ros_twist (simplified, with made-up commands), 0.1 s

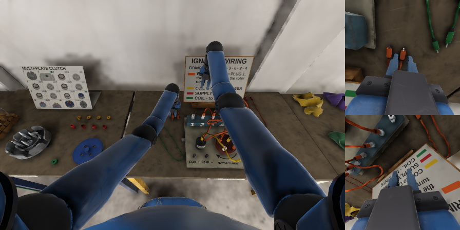R 746 -202 214, 0 0 -100, 53 85 0, 25. L 665 0 36, 3 -1 -100, -1 100 -1, 25. Base. Head 0 52. Camera 106 0 745, 61 0 -79, 0 -100 0

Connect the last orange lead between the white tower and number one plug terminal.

right_twist: {linear: {x: 0.000, y: 0.000, z: 0.000}, angular: {x: 0.00, y: 0.00, z: 0.00}}
right_gripper: {position: 0.025}
left_twist: {linear: {x: 0.005, y: -0.004, z: -0.085}, angular: {x: 0.00, y: 0.00, z: 0.00}}
left_gripper: {position: 0.025}
cmd_vel: {linear: {x: 0.000, y: 0.000}, angular: {z: 0.00}}
head: {pan: 0.00, tilt: 0.00}
